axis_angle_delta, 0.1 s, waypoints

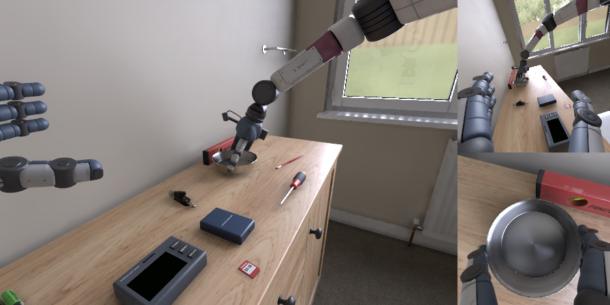R 634 -419 36, 38 14 -91, 34 -94 0, 126, tips 0 -83 140, 23 77 145, 0 81 143, -23 79 143. L 549 102 262, -14 -99 -7, -94 15 -29, 126, tips 0 76 145, 23 -74 147, 0 -74 147, -23 -74 147. Camera 261 209 326, 50 -79 -34, -85 -53 -2

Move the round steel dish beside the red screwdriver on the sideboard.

right position: -0.5 0.6 3.6; rotation: 0.82 -0.56 -0.12 0.4; thumb: 0.0 3.1 0.9; index: 0.0 -1.5 0.4; middle: 0.0 -2.0 0.7; ring: 0.0 -1.7 0.6
left position: 0.0 0.0 0.0
